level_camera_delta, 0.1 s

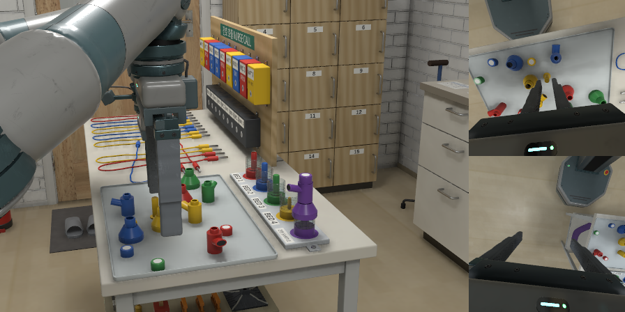R -92 289 693, 0 100 0, -23 0 97, 128. L -180 457 1202, 0 100 0, -23 0 97, 28. Base. Camera 540, 0 31 95, 100 1 0

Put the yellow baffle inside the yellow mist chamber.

R500500500500500500500 L500520500 B500500500
